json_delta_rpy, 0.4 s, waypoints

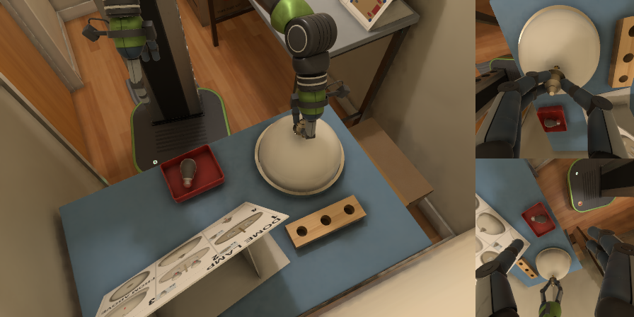R 418 52 330, 0 0 -100, -99 17 0, 100, tips 0 -59 146, 12 58 147, -12 58 147. L 518 378 174, -7 0 -100, 100 -6 -7, 14, tips 0 16 144, 12 -14 146, -12 -16 146. Base. Camera 933 168 868, -46 5 -89, 20 98 -5

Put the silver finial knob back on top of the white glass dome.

{"right": {"position": {"x": 0.0, "y": -0.1, "z": 0.1}, "rotation": {"roll": 0.3, "pitch": 0.3, "yaw": 0.2}, "thumb": {"thumb_x": 0.0, "thumb_y": 0.7, "thumb_z": 0.1}, "index": {"index_x": 0.0, "index_y": 0.0, "index_z": -0.2}, "middle": {"middle_x": 0.0, "middle_y": 0.3, "middle_z": 0.0}}, "left": {"position": {"x": 1.7, "y": 10.2, "z": -20.3}, "rotation": {"roll": 0.0, "pitch": -0.1, "yaw": 0.0}, "grip": 0.00, "thumb": {"thumb_x": 0.0, "thumb_y": -15.5, "thumb_z": -6.3}, "index": {"index_x": 0.0, "index_y": 11.3, "index_z": -4.2}, "middle": {"middle_x": 0.0, "middle_y": 16.1, "middle_z": -6.1}}, "base": {"forward": -0.3, "left": 0.2, "turn_left": 0.0}}
